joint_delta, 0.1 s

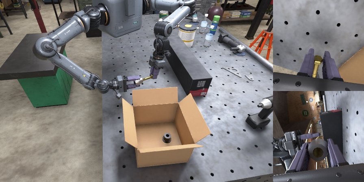R joints 64 78 -121 116 35 31 -31, 405 -203 169, 48 88 0, 0 0 -100, 44. L joints 97 2 -100 88 -71 11 73, 434 -97 176, -4 -17 -99, 96 -27 0, 23. Torso joints 729. Base. Camera 993 -750 811, -55 50 -67, 67 74 0

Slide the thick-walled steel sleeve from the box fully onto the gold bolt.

R495475508507500470493490 L500501500500501500499477 B500500500
